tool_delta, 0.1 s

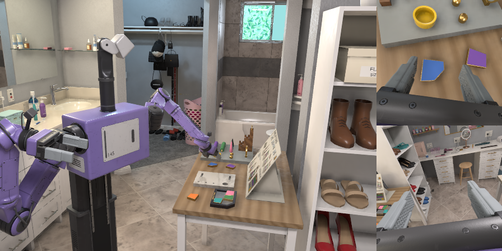R -314 327 856, 98 18 -7, -8 2 -100, 94. L 167 740 1849, 40 73 56, 82 -1 -57, 74. Base. Camera 809, 0 28 96, 100 -1 0

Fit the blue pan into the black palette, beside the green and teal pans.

R500500500 L502493508511501490500 B500500500
